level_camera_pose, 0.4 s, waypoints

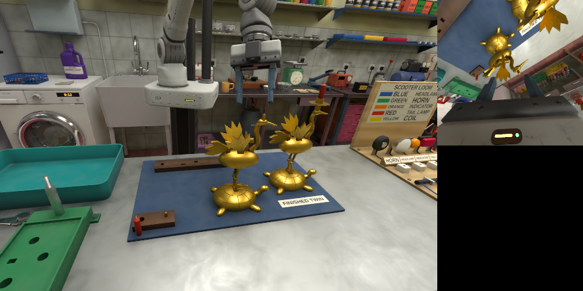R 90 115 480, 2 91 -42, 94 -16 -30, 61. Camera 408, 2 45 89, 100 -5 0
R523529370502591458594484470061

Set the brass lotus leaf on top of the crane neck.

R521530373503582443598510519061
